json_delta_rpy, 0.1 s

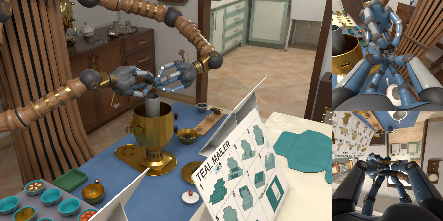R 501 129 1001, 23 93 -30, -63 37 68, 33, tips 0 -26 179, 26 0 179, 0 26 179, -26 0 179. L 529 175 978, -62 -73 -29, -58 17 79, 5, tips 0 15 176, 10 2 175, 0 -9 175, -13 -1 177. Base. Camera 1298 -897 1504, -50 74 -45, 83 55 -2

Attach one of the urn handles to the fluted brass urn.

{"right": {"grip": 0.12}, "left": {"grip": 0.00}}
